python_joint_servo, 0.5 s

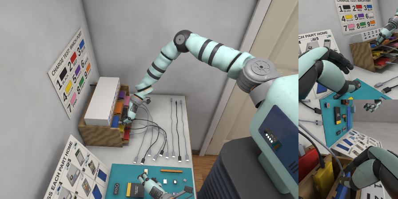R joints 81 75 -129 84 -113 -37 169, 525 -395 138, 69 -5 -72, 15 98 8, 1, tips 10 29 104, 13 47 106, 6 37 53. L joints 44 28 -66 91 12 -14 80, 450 -99 142, 2 -72 -69, -78 42 -47, 26, tips 13 -20 104, 18 -58 105, 4 -58 105. Torso joints 324. Base. Camera 509 192 875, -14 -69 -71, -98 19 0
right.servo_j([1.415, 1.312, -2.257, 1.461, -1.968, -0.654, 2.957])
right.gripper.move(0.001)
right.move_thumb(0.010, 0.029, 0.104)
right.move_index(0.013, 0.047, 0.106)
right.move_middle(0.006, 0.037, 0.053)
left.servo_j([0.770, 0.484, -1.158, 1.595, 0.207, -0.236, 1.391])
left.gripper.move(0.026)
left.move_thumb(0.013, -0.020, 0.104)
left.move_index(0.018, -0.058, 0.105)
left.move_middle(0.004, -0.058, 0.105)
torso.move(0.324)
base.move(0.000, 0.000, 0.000)

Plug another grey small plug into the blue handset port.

right.servo_j([1.415, 1.317, -2.256, 1.470, -1.968, -0.651, 2.948])
right.gripper.move(0.000)
right.move_thumb(0.012, 0.033, 0.103)
right.move_index(0.014, 0.041, 0.104)
right.move_middle(0.006, 0.037, 0.056)
left.servo_j([0.769, 0.485, -1.158, 1.597, 0.207, -0.237, 1.391])
left.move_index(0.018, -0.059, 0.105)
